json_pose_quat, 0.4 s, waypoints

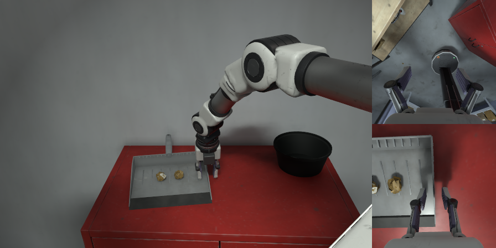R 720 -383 28, 21 -15 -97, -59 -81 0, 36. L 564 248 333, 0 0 -100, 0 -100 0, 96. Camera 91 180 627, 71 -55 -45, -64 -77 -6
{"right": {"position": [0.720, -0.383, 0.028], "rotation": [0.042, 0.942, -0.308, 0.123], "gripper": 0.036}, "left": {"position": [0.564, 0.248, 0.333], "rotation": [0.001, -1.000, 0.000, 0.001], "gripper": 0.096}}

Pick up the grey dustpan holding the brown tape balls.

{"right": {"rotation": [0.041, 0.942, -0.308, 0.127], "gripper": 0.001}, "left": {"position": [0.564, 0.248, 0.332]}}
